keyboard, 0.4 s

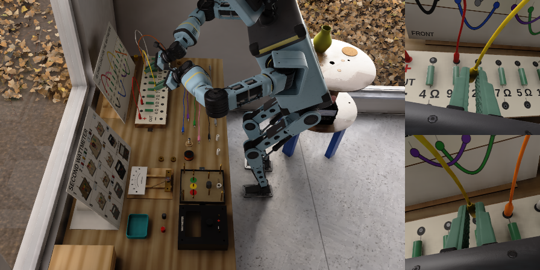R -234 1337 1672, -78 62 -1, -1 1 100, 10. L -163 1288 1481, -76 63 14, 19 1 98, 10. Base. Camera 1420, 3 74 67, 100 -4 0

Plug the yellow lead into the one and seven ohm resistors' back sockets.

R> f14 x10 L> x10
